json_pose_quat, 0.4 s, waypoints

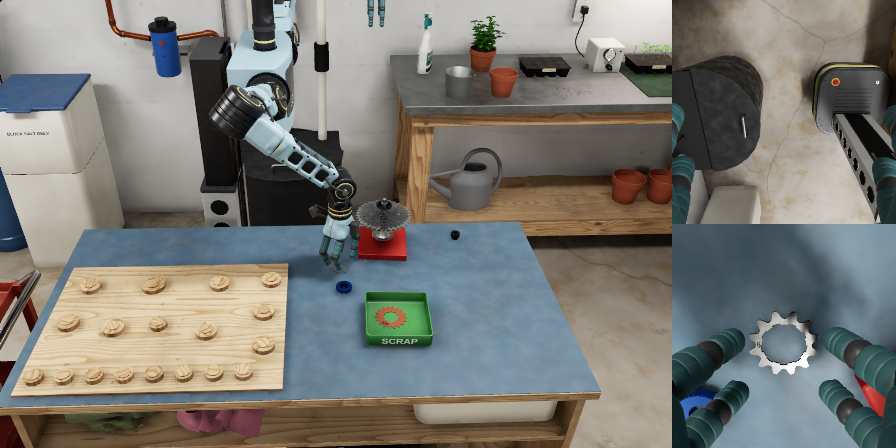R 270 -453 38, 0 0 -100, 53 85 0, 45, tips 18 -30 131, 19 31 131, -19 30 131, -19 -31 131. L 383 422 397, 0 0 -100, 0 -100 0, 112, tips 19 66 131, 19 -66 131, -19 -66 131, -19 66 131. Base. Camera 277 -1733 1031, -1 82 -57, 100 1 0
{"right": {"position": [0.270, -0.453, 0.038], "rotation": [0.002, -0.276, -0.961, -0.001], "gripper": 0.045, "thumb": [0.018, -0.030, 0.131], "index": [0.019, 0.031, 0.131], "middle": [-0.019, 0.030, 0.131], "ring": [-0.019, -0.031, 0.131]}, "left": {"position": [0.383, 0.422, 0.397], "rotation": [0.001, 1.000, 0.001, -0.001], "gripper": 0.112, "thumb": [0.019, 0.066, 0.131], "index": [0.019, -0.066, 0.131], "middle": [-0.019, -0.066, 0.131], "ring": [-0.019, 0.066, 0.131]}, "base": [0.000, 0.000, 0.000]}

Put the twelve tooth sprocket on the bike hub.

{"right": {"position": [0.269, -0.452, 0.014], "rotation": [-0.002, -0.287, -0.958, -0.001], "gripper": 0.021, "thumb": [0.018, -0.019, 0.131], "index": [0.019, 0.019, 0.130], "middle": [-0.019, 0.019, 0.131], "ring": [-0.019, -0.020, 0.130]}, "left": {"position": [0.383, 0.422, 0.398]}}
